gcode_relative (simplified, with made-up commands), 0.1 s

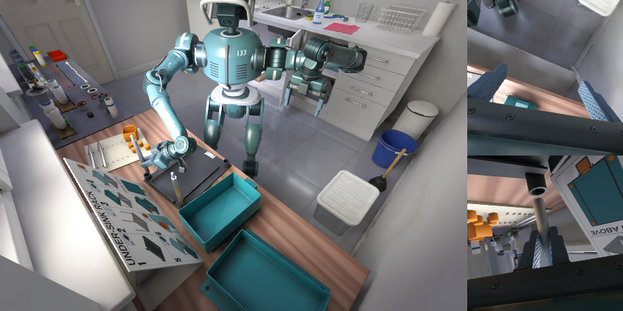R 591 -243 112, 8 -85 -51, 100 9 1, 16. L 359 330 283, -1 0 -100, 43 90 0, 110. Base. Camera 1102 201 742, -69 -12 -71, -18 98 0

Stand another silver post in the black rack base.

T1 G91 G1 X0.0 Y0.0 Z0.0 A-0.2 B0.1 C0.1 S0.0
